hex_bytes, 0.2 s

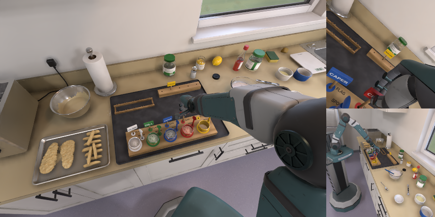R 100 622 419, 0 100 0, -18 0 98, 2, tips 15 37 124, 24 53 125, 6 56 125. Base. Head 40 55. Camera 738, 0 82 58, 100 0 0

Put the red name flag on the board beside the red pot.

8027FF810800800800FFF800800800800800800800800800800800800800800
